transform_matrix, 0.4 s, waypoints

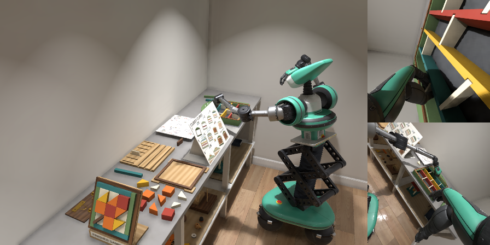R 365 -178 307, -1 0 -100, 61 79 -1, 96, tips 15 -12 123, 21 106 124, 4 106 125, -13 107 122, -28 104 102. L 794 248 40, 50 23 -84, -47 88 -4, 6, tips 16 -35 125, 23 -55 126, 7 -57 125, -10 -43 56, -22 -41 51. Base. Camera -1018 1884 1089, 73 -53 -43, -59 -80 0
right matrix: -0.790 0.613 -0.009 0.365 0.613 0.790 -0.003 -0.178 0.005 -0.008 -1.000 0.307; gripper: 0.096; thumb: 0.015 -0.012 0.123; index: 0.021 0.106 0.124; middle: 0.004 0.106 0.125; ring: -0.013 0.107 0.122; little: -0.028 0.104 0.102
left matrix: -0.731 -0.468 0.496 0.794 -0.412 0.883 0.226 0.248 -0.544 -0.039 -0.838 0.040; gripper: 0.006; thumb: 0.016 -0.035 0.125; index: 0.023 -0.055 0.126; middle: 0.007 -0.057 0.125; ring: -0.010 -0.043 0.056; little: -0.022 -0.041 0.051
base: 0.000 0.000 0.000

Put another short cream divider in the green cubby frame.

right matrix: -0.790 0.614 -0.009 0.365 0.614 0.790 -0.003 -0.178 0.005 -0.008 -1.000 0.307
left matrix: -0.732 -0.467 0.496 0.794 -0.409 0.884 0.227 0.247 -0.544 -0.036 -0.838 0.038; gripper: 0.020; thumb: 0.016 -0.030 0.125; index: 0.024 -0.068 0.125; middle: 0.007 -0.064 0.125; ring: -0.010 -0.041 0.060; little: -0.021 -0.039 0.057
